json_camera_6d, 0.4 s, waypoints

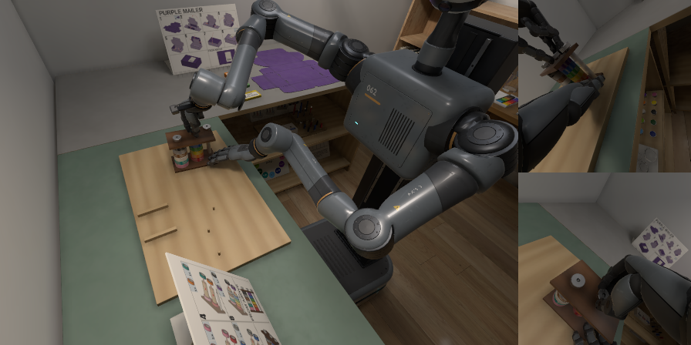R -210 -134 853, -5 70 71, -54 -62 57, 15, tips 15 29 123, 25 61 124, 6 60 125, -14 43 56. L -67 -10 928, -11 68 72, 93 32 -16, 28, tips 58 -103 74, 33 -143 96, 6 -153 101, -22 -144 97. Base. Camera 660, 5 -70 -71
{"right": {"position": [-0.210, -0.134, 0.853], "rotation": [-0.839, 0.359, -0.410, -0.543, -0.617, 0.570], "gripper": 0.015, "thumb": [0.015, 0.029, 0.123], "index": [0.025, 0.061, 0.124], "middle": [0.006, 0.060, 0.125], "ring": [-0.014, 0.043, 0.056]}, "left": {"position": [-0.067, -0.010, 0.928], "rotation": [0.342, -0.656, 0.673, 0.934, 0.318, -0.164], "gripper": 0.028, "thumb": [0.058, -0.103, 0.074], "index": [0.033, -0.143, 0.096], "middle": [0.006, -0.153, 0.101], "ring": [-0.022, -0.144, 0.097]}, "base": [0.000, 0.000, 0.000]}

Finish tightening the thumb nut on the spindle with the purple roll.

{"right": {"position": [-0.211, -0.134, 0.854], "rotation": [-0.932, 0.228, -0.282, -0.360, -0.679, 0.640], "gripper": 0.001, "thumb": [0.026, 0.061, 0.110], "index": [0.023, 0.045, 0.118], "middle": [0.006, 0.045, 0.117], "ring": [-0.014, 0.043, 0.056]}, "left": {"position": [-0.066, -0.001, 0.934], "rotation": [0.339, -0.660, 0.671, 0.940, 0.273, -0.206], "gripper": 0.013, "thumb": [0.059, -0.103, 0.074], "index": [0.033, -0.144, 0.096], "middle": [0.003, -0.136, 0.116], "ring": [-0.022, -0.144, 0.097]}, "base": [0.000, 0.000, 0.000]}
